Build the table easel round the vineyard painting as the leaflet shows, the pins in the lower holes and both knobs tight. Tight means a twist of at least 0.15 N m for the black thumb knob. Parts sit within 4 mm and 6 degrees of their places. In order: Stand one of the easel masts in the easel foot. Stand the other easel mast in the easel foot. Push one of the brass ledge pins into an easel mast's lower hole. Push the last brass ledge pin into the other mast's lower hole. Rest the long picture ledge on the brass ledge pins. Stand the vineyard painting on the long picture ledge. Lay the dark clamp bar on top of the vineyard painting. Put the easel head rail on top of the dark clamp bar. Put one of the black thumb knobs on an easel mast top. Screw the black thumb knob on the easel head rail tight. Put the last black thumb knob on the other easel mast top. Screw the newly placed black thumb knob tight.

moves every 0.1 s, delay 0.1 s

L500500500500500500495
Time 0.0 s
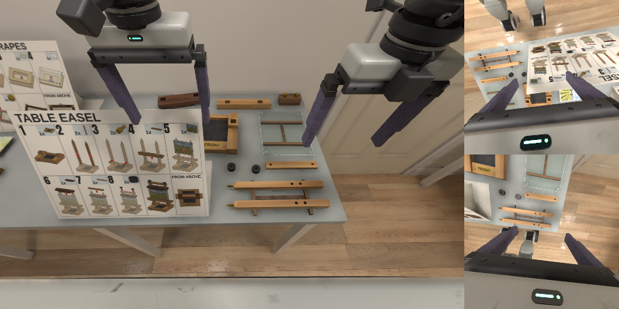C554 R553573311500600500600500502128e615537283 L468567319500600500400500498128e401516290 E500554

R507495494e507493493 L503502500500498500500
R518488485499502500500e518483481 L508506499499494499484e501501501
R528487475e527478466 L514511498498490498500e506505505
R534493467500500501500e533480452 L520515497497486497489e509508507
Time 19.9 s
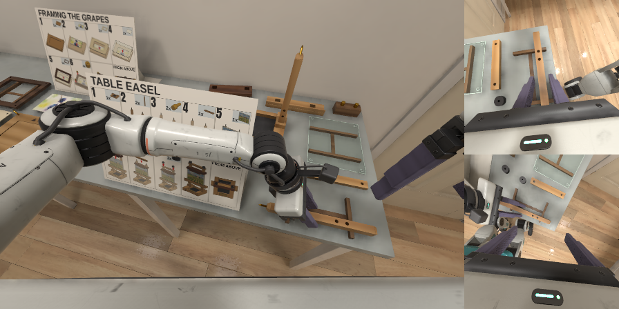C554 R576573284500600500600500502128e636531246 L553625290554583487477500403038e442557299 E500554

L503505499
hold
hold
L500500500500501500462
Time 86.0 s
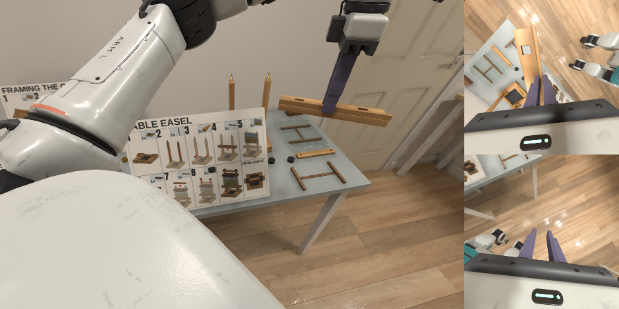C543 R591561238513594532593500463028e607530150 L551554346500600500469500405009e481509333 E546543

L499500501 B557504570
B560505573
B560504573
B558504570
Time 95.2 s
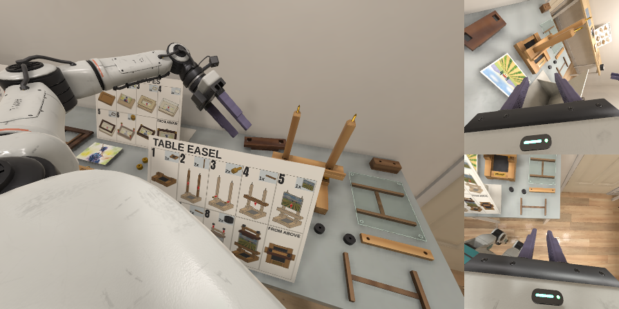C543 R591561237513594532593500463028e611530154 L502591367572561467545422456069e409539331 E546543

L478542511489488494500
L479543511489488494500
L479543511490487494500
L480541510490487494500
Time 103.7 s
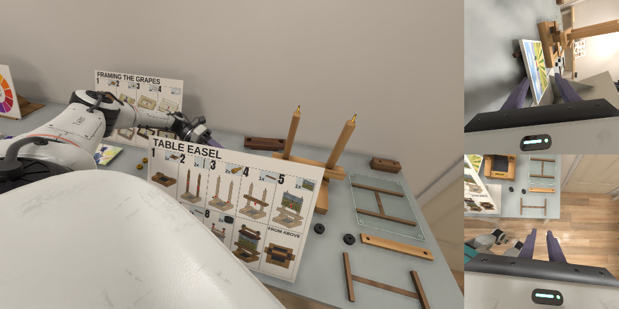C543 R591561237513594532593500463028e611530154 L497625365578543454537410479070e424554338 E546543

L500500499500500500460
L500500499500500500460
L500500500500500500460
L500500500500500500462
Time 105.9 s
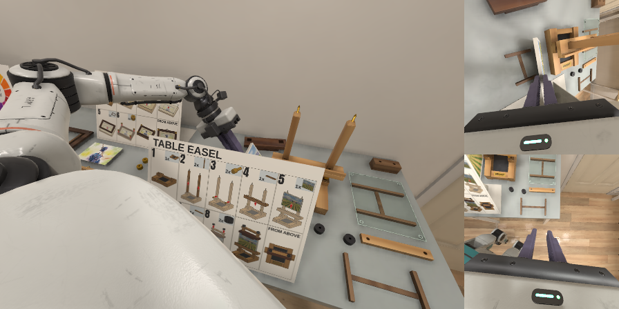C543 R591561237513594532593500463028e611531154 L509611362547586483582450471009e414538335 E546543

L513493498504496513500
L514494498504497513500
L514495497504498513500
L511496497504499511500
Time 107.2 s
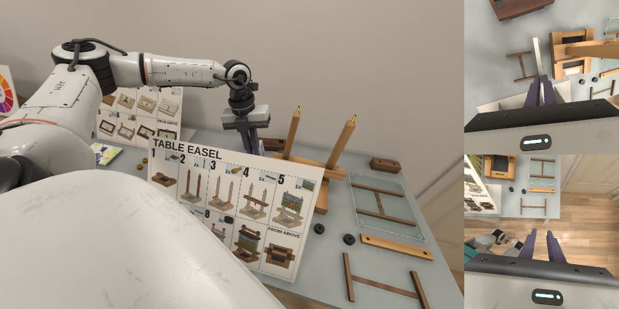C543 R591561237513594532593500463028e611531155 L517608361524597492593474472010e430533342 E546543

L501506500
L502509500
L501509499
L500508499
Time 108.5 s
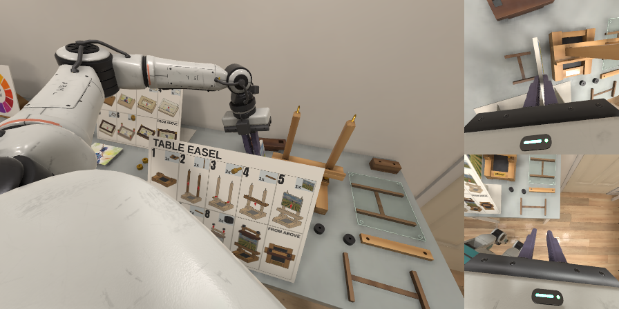C543 R591561237513594532593500463028e611531154 L518611361525597492592474472010e431533342 E546543

hold
hold
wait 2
L499494500
L499484500
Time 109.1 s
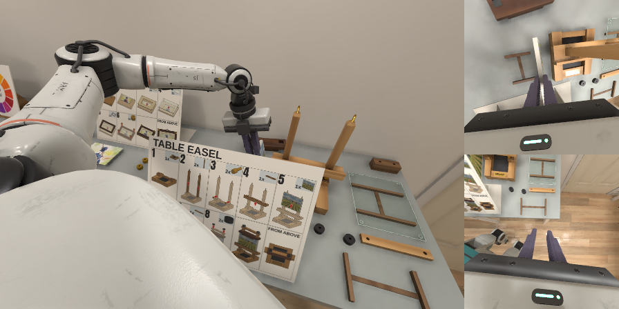C543 R591561237513594532593500463028e611531154 L517609360524597492593474472009e431533342 E546543

L499472500500502500500
L498466499500505500500
L496468499501509501500
L494472499501514501500
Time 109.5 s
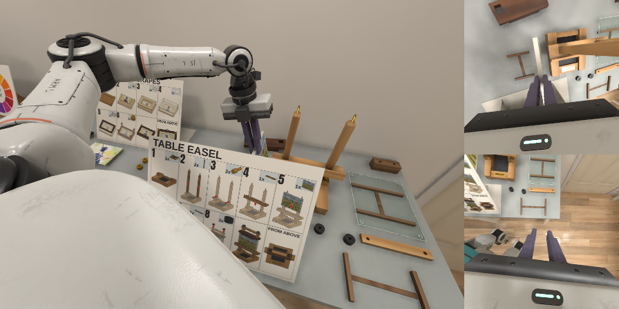C543 R591561237513594532593500463028e611531154 L516596360522597491589476462009e430530341 E546543

L493475499501517500500
L493477499502518500500e501491499
L493480499503518501500
L493482500504518502500
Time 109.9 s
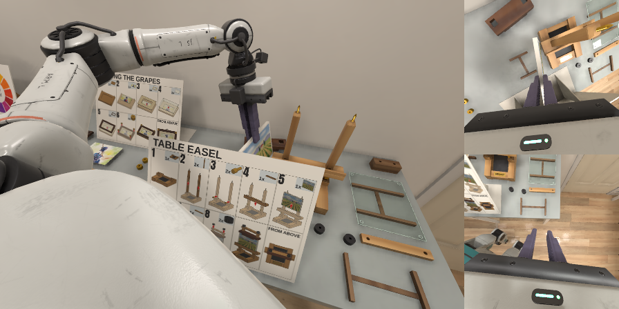C543 R591561237513594532593500463028e611531155 L513587360519597488578478442009e430526341 E546543

L495484500504518501500
L496487500505518501500
L496490501505518502500
L498491501506518502500
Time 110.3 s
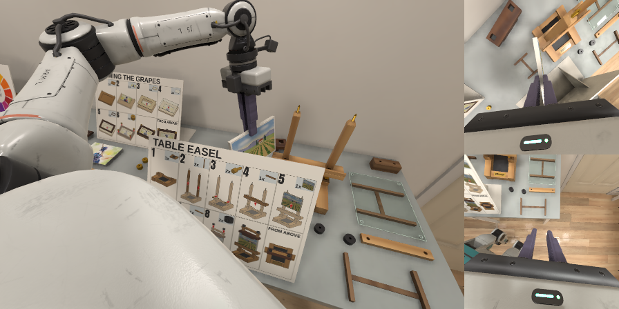C543 R591561237513594532593500463028e611531155 L511581360514599491559484421009e432525341 E546543

L498491502506517502500
L497492501506517502500
L496493499505517502500
L494494496504517502500
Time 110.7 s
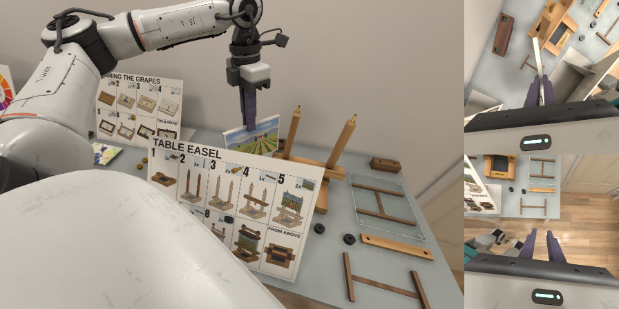C543 R591561237513594532593500463028e611531155 L510577360508600497534494406009e433523341 E546543

L492494492503518502500
L489495489501518503500e496496498
L487496487500518504500e496496498
L486497485499517505500e497499499
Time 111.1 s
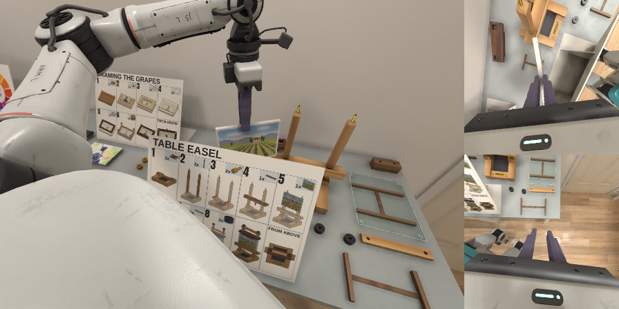C543 R591561237513594532593500463028e611531155 L505576356503600497510497401009e431522341 E546543

L488498487499514504500e497499499
L491499491499510503500
L496499495499505501500
hold
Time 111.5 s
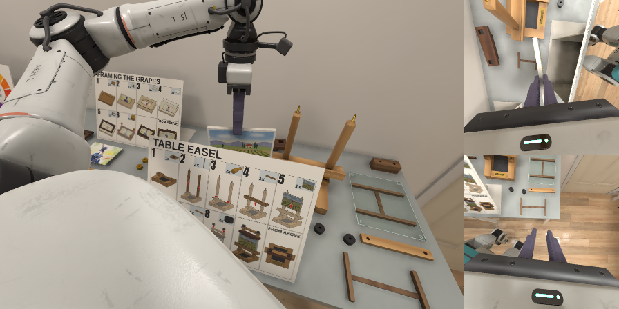C543 R591561237513594532593500463028e611531154 L502575352499600496495496400009e430522340 E546543

L500500500
hold
B500500499
B500500490
B501500473
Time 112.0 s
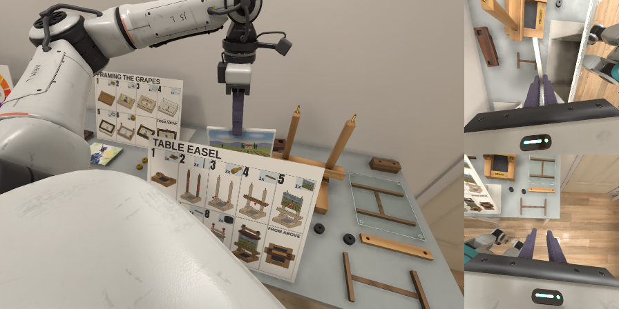C543 R591561237513594532593500463028e612531156 L502575352499600496495496400009e429522339 E546543

L501499500 B502500456
R501500499 L502499499 B502500444
R501500499 B502500440
R500500499 B502500443
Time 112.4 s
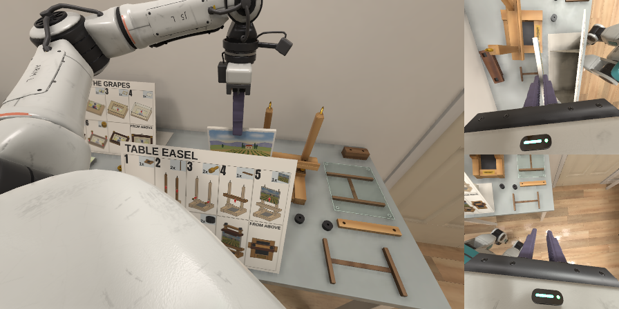C543 R591561237513594532593500462028e612531157 L502575352499600496495496400009e428522339 E546543

B502500454
L500500501 B501500470
hold
R499500501 L498500500
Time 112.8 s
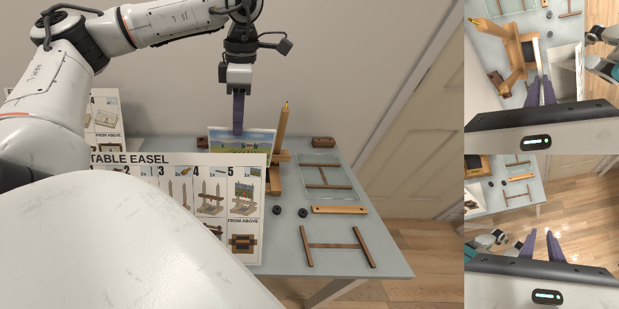C543 R591561237513594532593500463028e611531154 L502575352499600496495496400009e431522340 E546543

hold
hold
hold
L508499507
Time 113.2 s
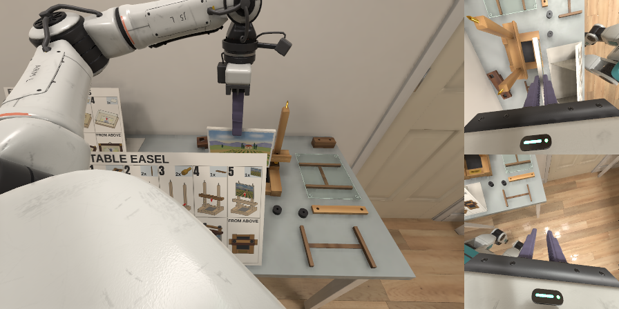C543 R591561237513594532593500463028e611531154 L502575352499600496495496400009e430522340 E546543

L517499515
L525499522
L529498525
L526498523
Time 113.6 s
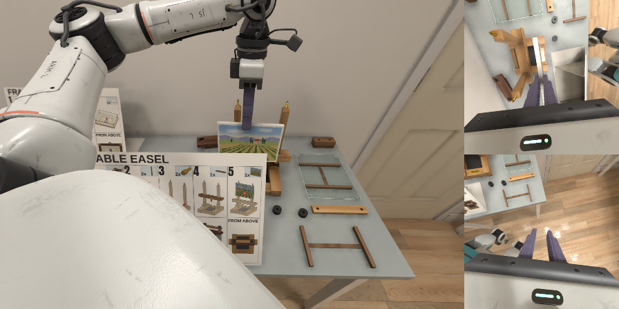C543 R591561237513594532593500463028e611531154 L513575362498600495495495400009e441520343 E546543

L521498518
L512498510
L504499504500501499500
hold
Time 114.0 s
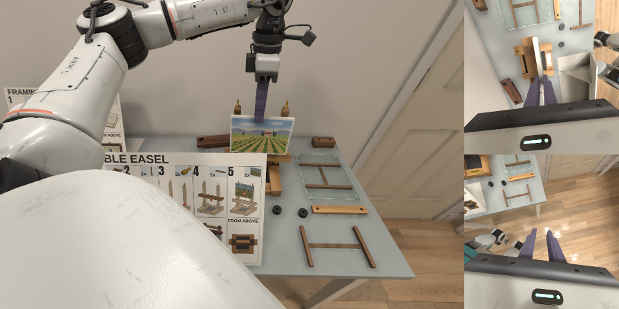C543 R591561237513594532593500463028e611531155 L517575366499600495494495400009e448520343 E546543

hold
L500502503501500500500
L500504507503500500500
L500507512504500499500
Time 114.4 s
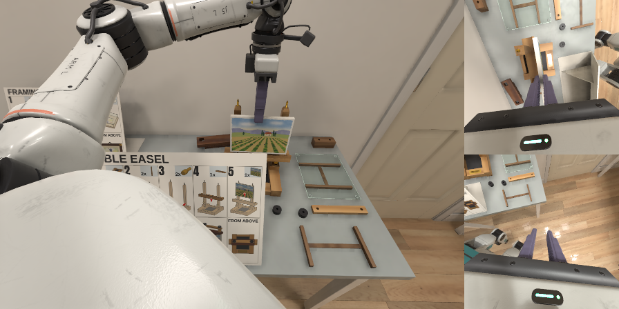C543 R591561237513594532593500463028e611531154 L517576368499600498494498400009e448520343 E546543

L500510513504500499500
L500511510
L500511505
L500510502
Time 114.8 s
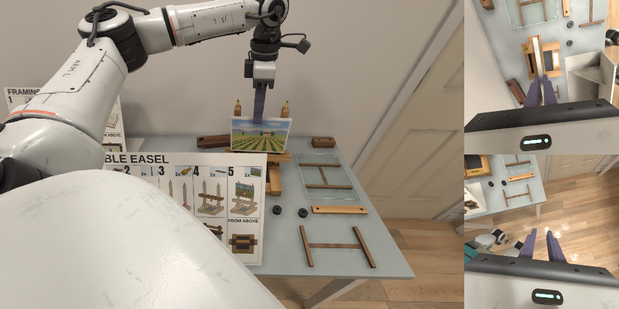C543 R591561237513594532593500463028e611531154 L517581371500600501494501400009e447522344 E546543

L500509500
L500507500
L500506499501500500500
L500503498
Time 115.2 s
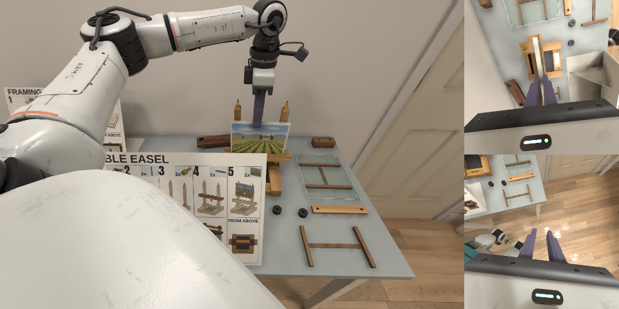C543 R591561237513594532593500463028e611531154 L517584371500600501494501400009e447523344 E546543

L500501498502500499500
L500500498e496496499
L500500498501500500500
hold
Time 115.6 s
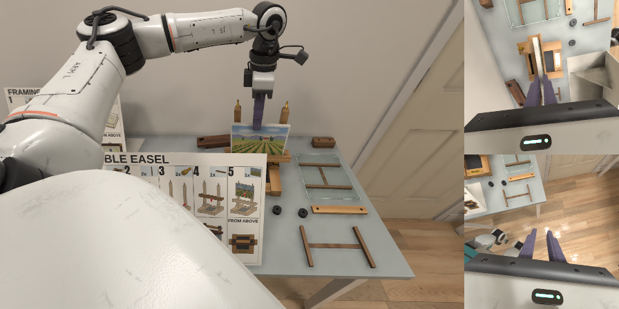C543 R591561237513594532593500463028e611531154 L517584370500600504494504400009e446522344 E546543

hold
hold
L500500500500500500514
L500500500500500500506
hold
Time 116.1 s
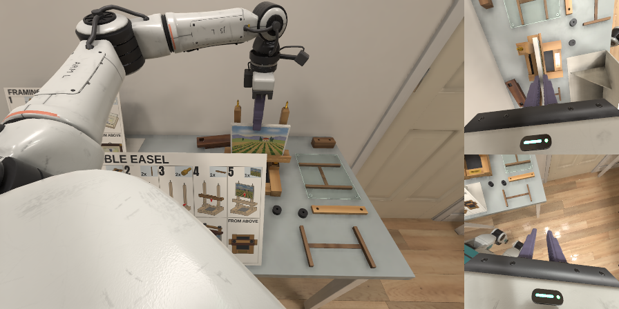C543 R591561237513594532593500463028e611531154 L517584370500600504494504400023e446522344 E546543

hold
hold
hold
hold
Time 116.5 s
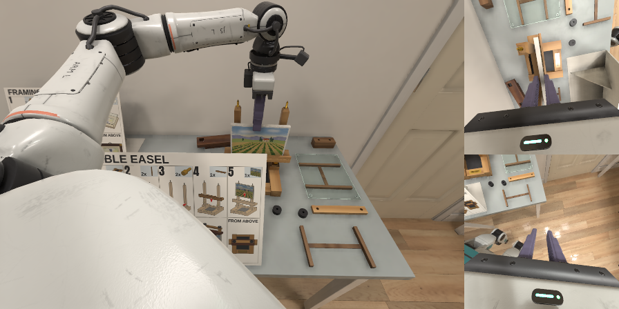C543 R591561237513594532593500463028e611531154 L517584370500600503494503400015e446522344 E546543

hold
hold
L500490500
L499480500500500499506
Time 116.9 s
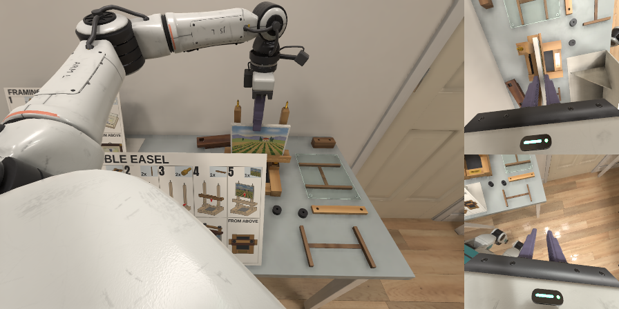C543 R591561237513594532593500463028e611531154 L517581370500600503494503400015e446522343 E546543

L495469505500499497500
L488463512500497495518
L481462521499496493500
L476466527498495491513
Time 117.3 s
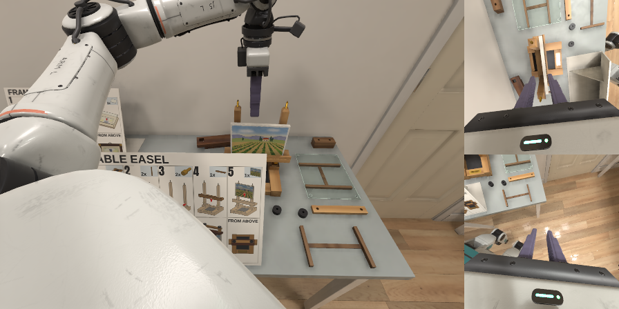C543 R591561237513594532593500463028e611531154 L512568375507600503498503400033e441519342 E546543

L474475529499494489500
L472486529499495489513
L471501529499495490500
L471514529500495490509
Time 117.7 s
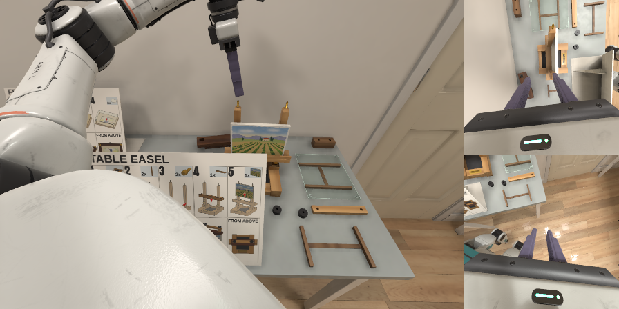C543 R591561237513594532593500463028e611531154 L500561388523597502506501400059e430522340 E546543

L472527527500496490500
L474534525500496491504
L478540523500497492500
L482544522501497494500
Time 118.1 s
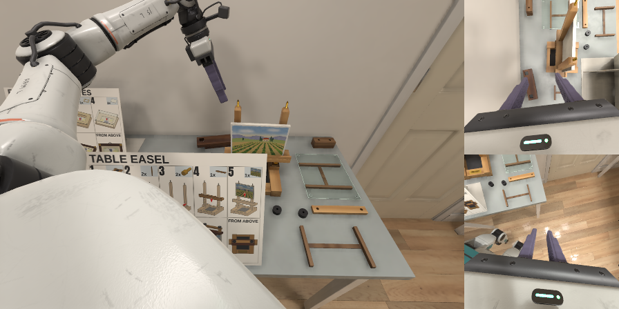C543 R591561237513594532593500463028e611531154 L487578400538593504512499401072e420530337 E546543

L484547520501497495500
L487548518501498495500
L488549518501498495500
L488549519501498496500e502509501
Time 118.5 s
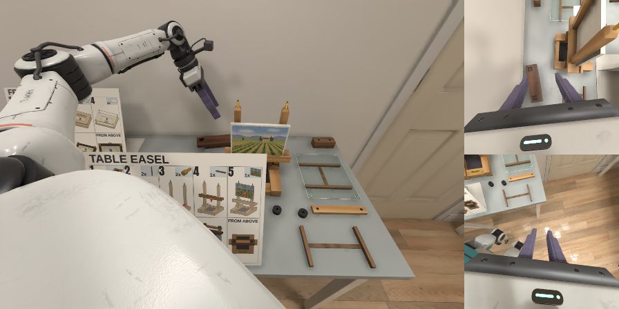C543 R591561237513594532593500463028e611531154 L481600408544590506516499401072e418536337 E546543

L488549519501498496500e506509504
L488547518502498496500
L490539515502498496500
L493527510
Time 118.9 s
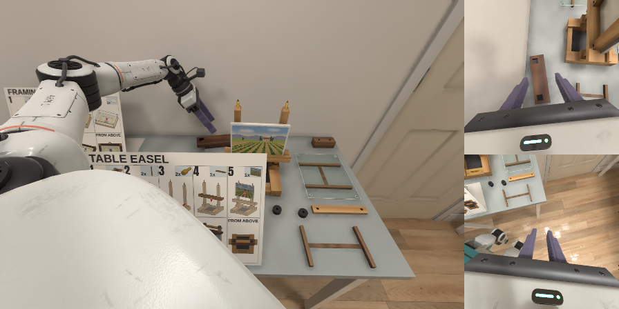C543 R591561237513594532593500463028e611531154 L477616414549587509518500402072e422541338 E546543

L496514505
L499504502500500500500
hold
L500500500
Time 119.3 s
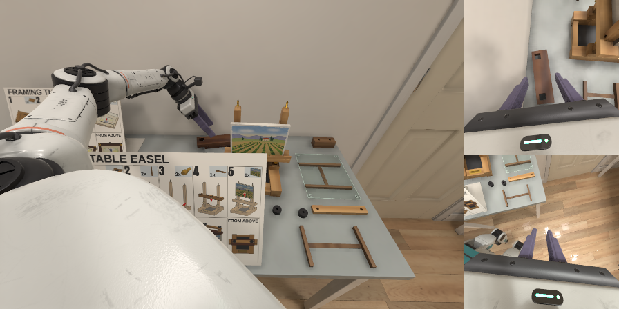C543 R591561237513594532593500463028e611531154 L476620416549587509518500402072e424543339 E546543

L500501500
L500507500
L500514499
L500521499
L501523500
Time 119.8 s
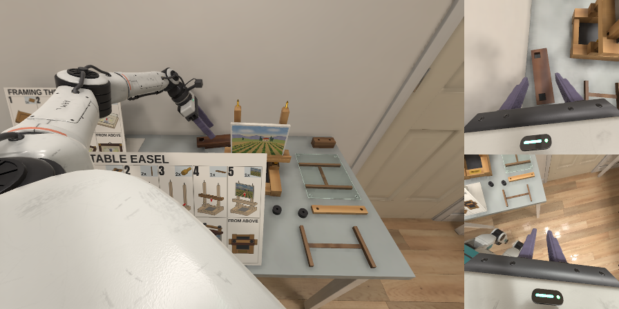C543 R591561237513594532593500463028e611531154 L476625415549587509518500402072e425545340 E546543

L501522500
L500519500
L500515500
L499510500
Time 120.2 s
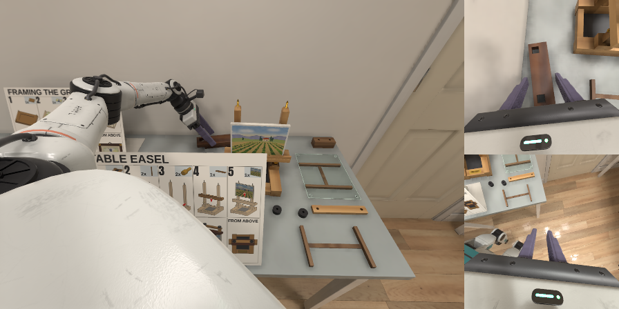C543 R591561237513594532593500463028e611531154 L476633415549587509518500402072e429549340 E546543

hold
L500501501
hold
L500500500
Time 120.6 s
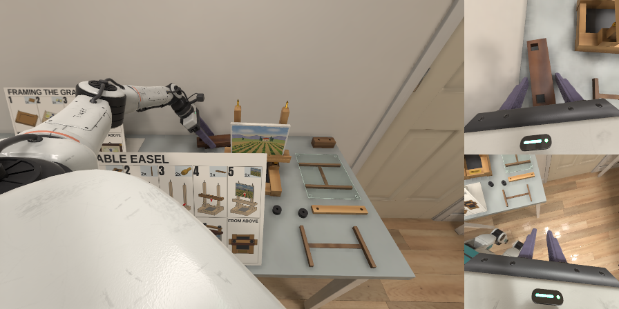C543 R591561237513594532593500463028e611531154 L476635416549587509518500402072e429550341 E546543

L500500500500501500460
L500500500500501500460
L500500499500500500460
L500500500500500500460
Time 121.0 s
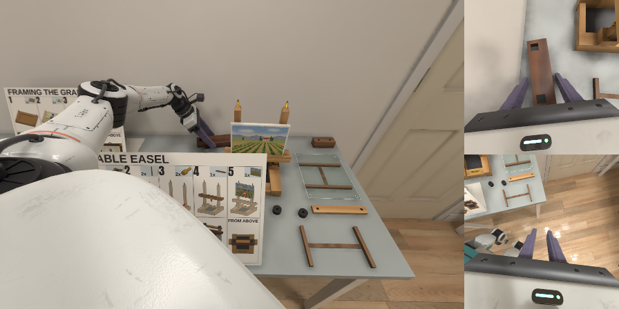C543 R591561237513594532593500463028e611531154 L476635415549587508517500401056e429550341 E546543

L500500500500500500490
L500500500500500500490
L500500500500500500490
hold
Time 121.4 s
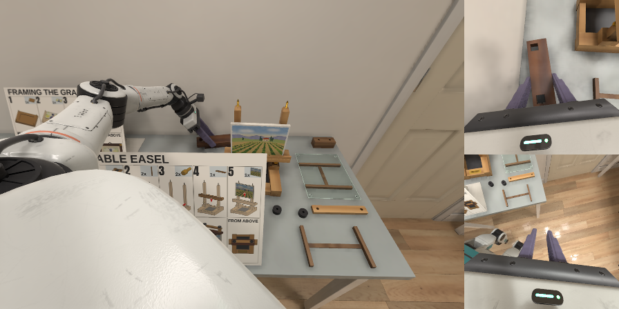C543 R591561237513594532593500463028e611531154 L476635415549587509517500401055e430550341 E546543

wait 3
L500491500
L500482499
L502469498
L506460495500501499500
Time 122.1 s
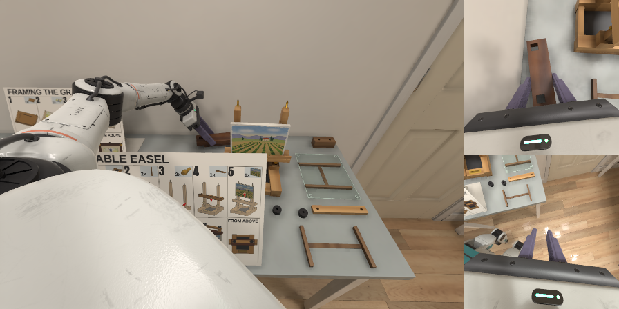C543 R591561237513594532593500463028e611531154 L476628415549587509517500402055e426546340 E546543

L511455491500502499500
L515455487500503498500
L517455485499503498500
L518454484499503498500
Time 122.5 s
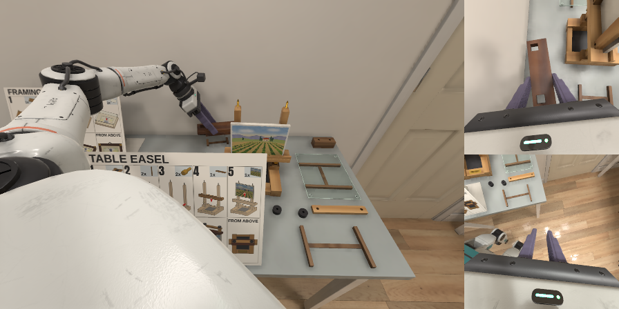C543 R591561237513594532593500463028e611531154 L481611411550586508514500401055e419539337 E546543

Re500501500 L518454484500504499500e493486497
L518455484500504499500
L518456483500503499500
L518457481500503499500
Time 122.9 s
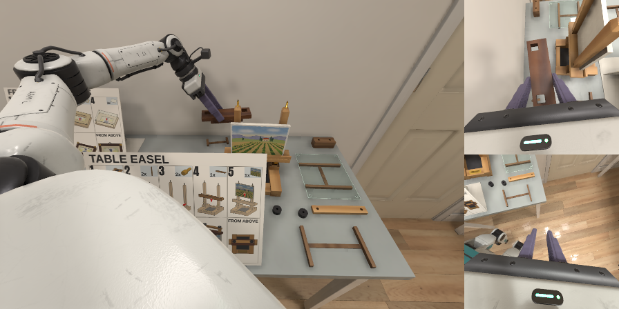C543 R591561237513594532593500463028e611531155 L490589403552585505509500400055e416535336 E546543

L518457480500504500500
L518458479500504500500
L519460477501504500500
L519462475501503501500
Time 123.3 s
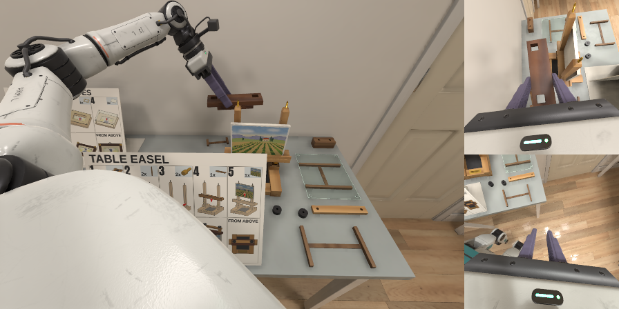C543 R591561237513594532593500463028e611531155 L497573396552585503505501400055e417531336 E546543

L518467471500503501500
L518473468500504501500
L517481463499504500500
L517486459499503500500e496495497
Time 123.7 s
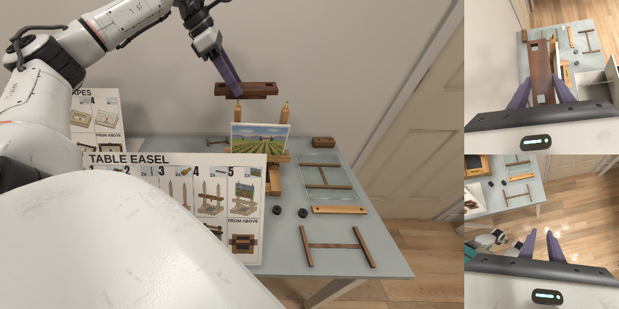C543 R591561237513594532593500463028e611531155 L506559380551586501499502400055e418529336 E546543

L516492455499503500500
L515495454498503500500
L512498463498502500500
L508498474
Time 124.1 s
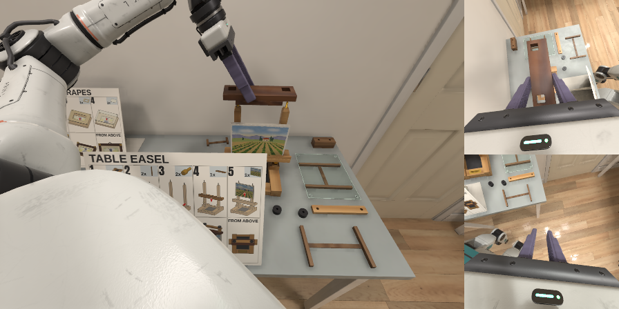C543 R591561237513594532593500463028e611531155 L513556362550587499496501400055e416528335 E546543

L504499487499501500500
hold
L500500500
hold
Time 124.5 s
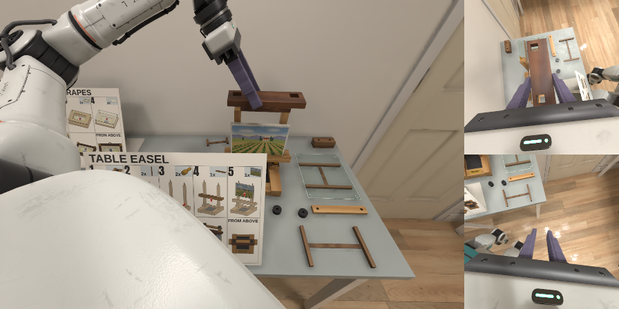C543 R591561237513594532593500463028e611531155 L514556359550587498495500400055e416527335 E546543

L500500501
L501501506
L501502513
L502504522500501500500
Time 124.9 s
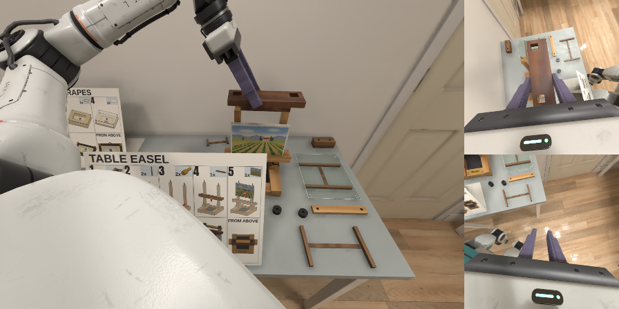C543 R591561237513594532593500463028e611531155 L514556361550587497495500400055e417527336 E546543

L502506527
L502509526
L501513520
L501519512
